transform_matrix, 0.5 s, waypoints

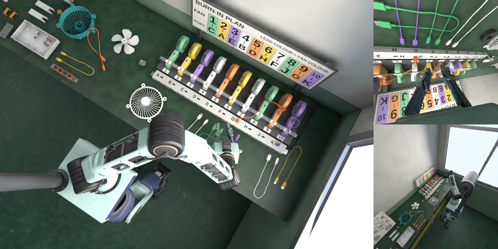R 458 -311 128, 68 38 -63, -49 87 -1, 30. Base. Camera 204 -298 1232, 16 12 -98, 52 -85 -1
matrix: -0.541 -0.494 0.681 0.458 -0.318 0.869 0.378 -0.311 -0.779 -0.012 -0.627 0.128; gripper: 0.030
base: 0.000 0.000 0.000

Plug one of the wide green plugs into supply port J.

matrix: -0.521 -0.163 0.838 0.449 -0.086 0.987 0.138 -0.280 -0.849 0.000 -0.528 0.057
